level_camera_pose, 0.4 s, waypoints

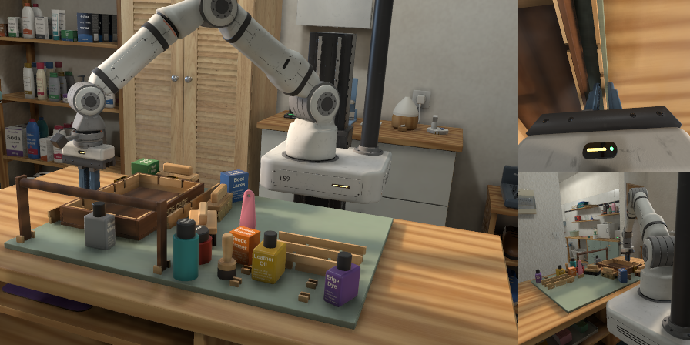R -375 402 1170, -1 100 0, -94 -1 35, 13. Base. Camera 440, 1 27 96, 100 -5 0
R406600543499600500406499535013 B500500500

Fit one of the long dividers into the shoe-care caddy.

R406600542499600500406499534000
